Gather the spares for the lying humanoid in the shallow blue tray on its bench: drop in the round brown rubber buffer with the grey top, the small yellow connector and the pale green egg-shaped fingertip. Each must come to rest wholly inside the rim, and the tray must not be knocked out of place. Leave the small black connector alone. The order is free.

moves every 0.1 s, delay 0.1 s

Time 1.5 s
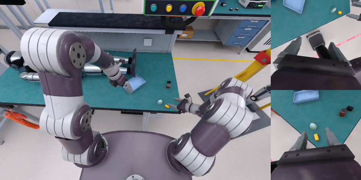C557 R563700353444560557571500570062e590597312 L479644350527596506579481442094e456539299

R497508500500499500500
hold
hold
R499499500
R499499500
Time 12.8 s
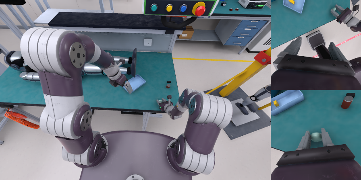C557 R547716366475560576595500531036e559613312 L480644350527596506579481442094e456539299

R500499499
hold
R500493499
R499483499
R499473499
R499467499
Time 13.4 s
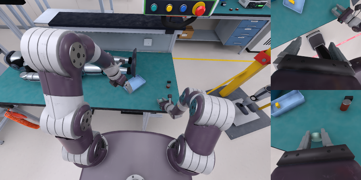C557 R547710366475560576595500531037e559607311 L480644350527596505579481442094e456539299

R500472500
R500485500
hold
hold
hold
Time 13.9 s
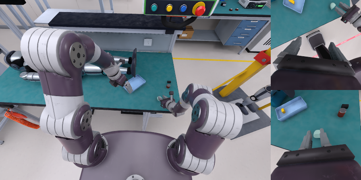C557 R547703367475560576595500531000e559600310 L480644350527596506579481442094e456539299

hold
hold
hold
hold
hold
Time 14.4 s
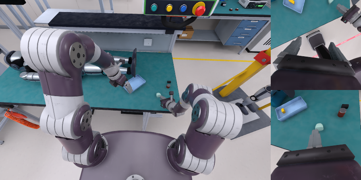C557 R547703366475560576595500531000e559600310 L480644350527596506579481442094e456539299

hold
R499497507500501500540
R497496515501502500540
R496495521501503500540
R496496523501504500537
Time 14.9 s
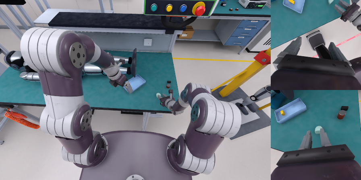C557 R546702372477559577596500529040e557600312 L480644350527596506579481442094e456539299

R497499520e491507501 Le499500501
R497503515501502500500
R498503507
hold
hold
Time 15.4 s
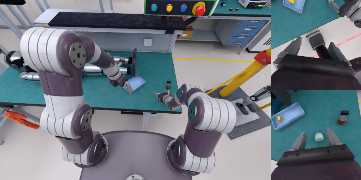C557 R545703379479559578597500526068e554603313 L480644350527596506579481442094e456539299

hold
R501510504
R501521510
R501526511
R501523508
R500517504500500500500
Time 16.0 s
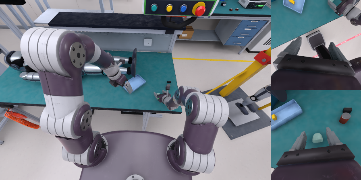C557 R546713383479559578597500526068e555613316 L480644350527596506579481442094e456539299

R499511502
R499505500
hold
hold
R500499499500500500460
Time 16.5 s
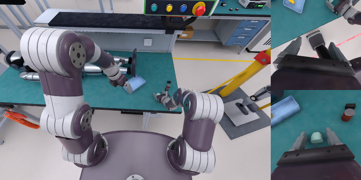C557 R546716384479559578597500526068e555616316 L480644350527596506579481442094e456539299

R500499499500500500460
R500499499500500500460
R500499499500500500490
R500497499500500500490
R500488499500500500490
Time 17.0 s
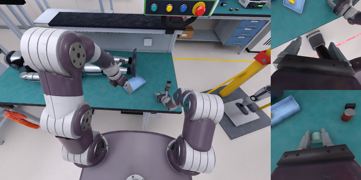C557 R546716384479559578597500526037e555616316 L480644350527596506579481442094e456539299

R500478499
R500469500
R499467499
R499477500
hold
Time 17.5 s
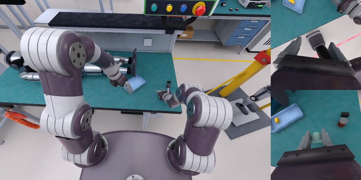C557 R546703384479559578597500526037e554604315 L480644350528596506579481442094e456539299

hold
hold
hold
hold
R499498498
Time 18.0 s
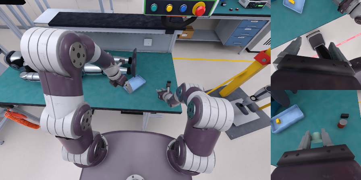C557 R546703384479559578597500526037e554604314 L480644350527596506579481442094e456539299

hold
hold
hold
R491494506500498500500
R482490514500496500500
R470491523500492500500
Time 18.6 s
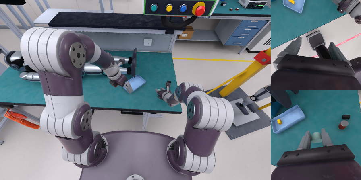C557 R542701387477559577596500529037e552603315 L480644350527596506579481442094e456539299

R461494529500488500500
R455497533500484500500
R454500534500482500500
R454503533500481500500
R455506532500482500500
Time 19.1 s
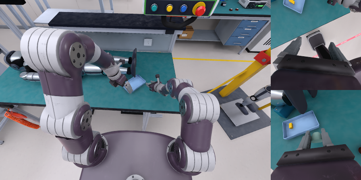C557 R520701404457559568584500553037e545609326 L480644350527596506579481442094e456539299

R460510529501484500500
R466514525501487500500
R474518519501492500500
R482520514501496500500
R490519508
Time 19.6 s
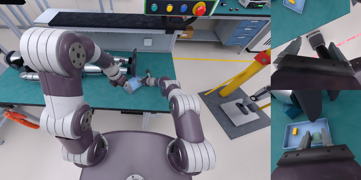C557 R504710416444559558572500569037e540626333 L480644350527596506579481442094e456539298

R496515503
R499508500
R500504499500501500512
hold
R500500499500500500500
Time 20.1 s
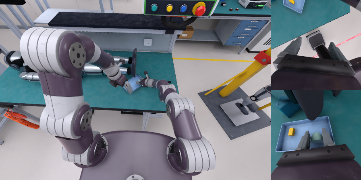C557 R502714417444559559573500569049e539632333 L480644350528596506579481442094e456539298

hold
hold
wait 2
R504488497
R510477494
R523471491500502500500
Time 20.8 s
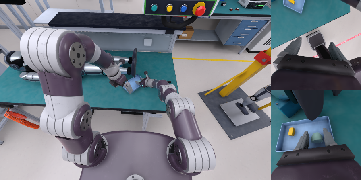C557 R503712417444559559572500569049e540627333 L480644350528596505579481442094e456539298

R535472487500503500513
R546477486500505501500
R552484486501506501500
R556489486501508501500
R557492486500509500500
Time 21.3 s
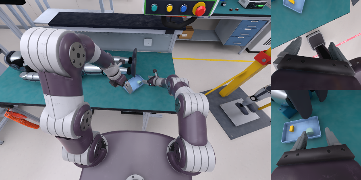C557 R524701411449558564578500563062e553612330 L480644350528596505579481442094e456539299

R556494487500509500500
R556496487501509500500
R557498487501509501500
R556499488501509501500
R554502489500508500500
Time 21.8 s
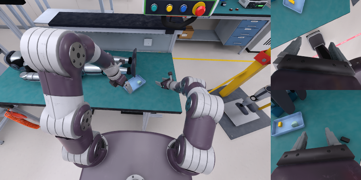C557 R553699405459556572587500549062e567609325 L480644350528596506579481442094e456539299

R548504490500506500500
R535509495500504500500
R523511499
R510508500
hold
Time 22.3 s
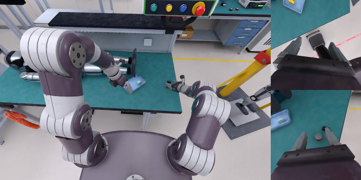C557 R572703403464556575590501543062e576614323 L479644350527596506579481442094e456539299

hold
R499499499
hold
R499501500500501500500
R497509504501501500500
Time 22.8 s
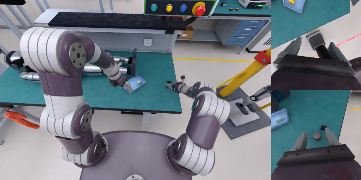C557 R572703403465556575591500542062e576614323 L480644350527596506579481442094e456539299

R494519508
R494523508
R495521507500501499500
R497516504
R498510502
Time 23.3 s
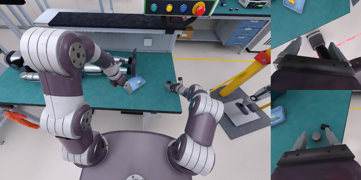C557 R570713406466556575591500541062e574626324 L479644350527596506579481442094e456539298

R499505500
hold
hold
R499498499500500500460
R499498499500500500460
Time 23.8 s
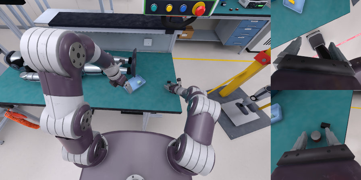C557 R570716407466556576591500541060e573628324 L479644350527596506579481442094e456539299

R499499499500500500460
R500499499500500500490
R500497499500500500490
R500488499500500500490
R499478499501500500490
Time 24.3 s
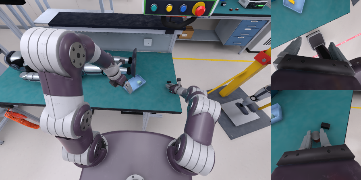C557 R570715407466556576591500541029e573626324 L480644350527596506579481442094e456539299

R499469499
R499467499
R499477499
R499490499
hold
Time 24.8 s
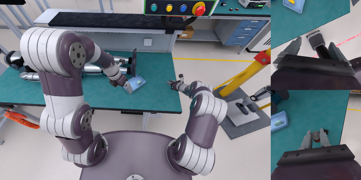C557 R570702407466555576591499541029e574615324 L480644350527596506579481442094e456539299

hold
R488495499500499500500
R476491499
R460490498499497500500
R450493498499495500500
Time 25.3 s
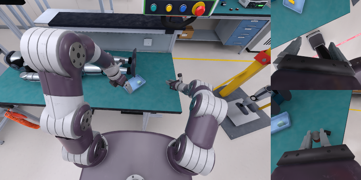C557 R564701407465556576591500542029e568611325 L479644350527596506579481442094e456539299

R443496498499494500500
R441498498500493500500
R440499497500493500500
R440500497499493500500
R440501497499493500500
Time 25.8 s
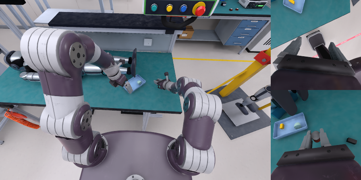C557 R535700406458557571586500551029e553609326 L480644350527596505579481442094e456539299

R442502497499493500500
R441505498499493500500
R442507498500493500500
R447510499500494500500
R454512499500496500500
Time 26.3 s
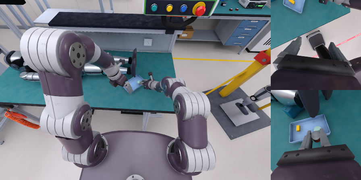C557 R505703405450558564579500562029e537614327 L480644350527596506579481442094e456539299

R465516500500497500500
R476518501
R487517502
R495514501
R499509500
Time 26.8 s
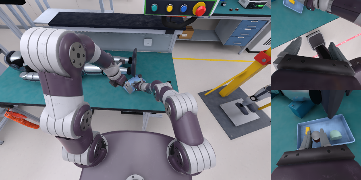C557 R490712406448559562576500564029e530624328 L480644350527596506579481442094e456539298

R501504500500500500512
hold
hold
hold
hold
hold
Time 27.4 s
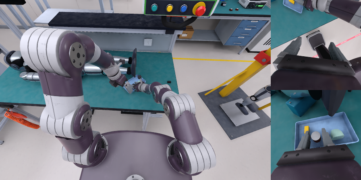C557 R490714406448559562576500564041e530626328 L480644350528596506579481442094e456539299

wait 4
R503488496
R506475491
R511465482
R516461474500500500540
R520460470500500500540
R521461471500499500539
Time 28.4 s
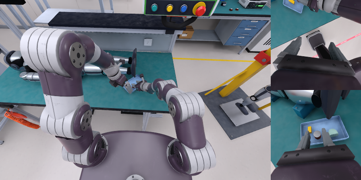C557 R496699398448559562577500564070e534605322 L480644350528596505579481442094e456539299

R519467479
R515474488
R509485495
hold
hold
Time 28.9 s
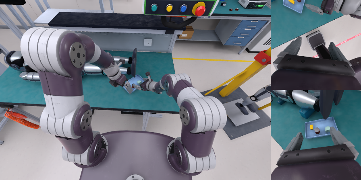C557 R503686391448559562576500564094e538593319 L480644350528596505579481442094e456539299

hold
hold
hold
hold
hold
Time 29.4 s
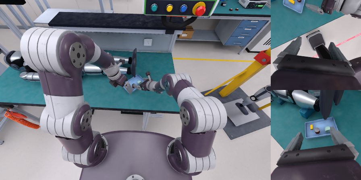C557 R503686391448559562576500565094e538593319 L480644350528596506579481442094e456539299

hold
hold
hold
